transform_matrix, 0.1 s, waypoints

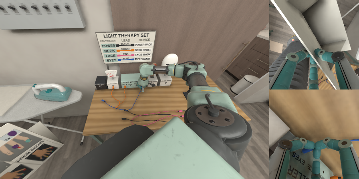R 497 -418 883, 14 -8 -99, 11 99 -7, 3, tips 0 -7 133, 8 5 130, -5 10 133. L 343 427 1166, 4 1 -100, 94 34 4, 0, tips 0 9 145, 5 -4 145, -5 -5 145. Base. Head -35 48. Camera 83 -42 1483, 55 -39 -74, -57 -82 0
right matrix: -0.984 0.110 0.140 0.497 0.099 0.992 -0.084 -0.418 -0.148 -0.069 -0.987 0.883; gripper: 0.003; thumb: 0.000 -0.007 0.133; index: 0.008 0.005 0.130; middle: -0.005 0.010 0.133
left matrix: -0.340 0.940 0.039 0.343 0.940 0.340 0.008 0.427 -0.005 0.039 -0.999 1.166; gripper: 0.000; thumb: 0.000 0.009 0.145; index: 0.005 -0.004 0.145; middle: -0.005 -0.005 0.145
base: 0.000 0.000 0.000
head: -0.612 0.838

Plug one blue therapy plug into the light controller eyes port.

right matrix: -0.982 0.115 0.149 0.508 0.102 0.991 -0.092 -0.424 -0.158 -0.075 -0.985 0.887; gripper: 0.000; thumb: 0.000 -0.002 0.129; index: 0.004 0.002 0.128; middle: 0.002 -0.001 0.126
left matrix: -0.340 0.940 0.040 0.345 0.940 0.340 0.011 0.426 -0.003 0.041 -0.999 1.167; gripper: 0.029; thumb: 0.000 -0.015 0.130; index: -0.023 0.014 0.120; middle: 0.023 0.014 0.120
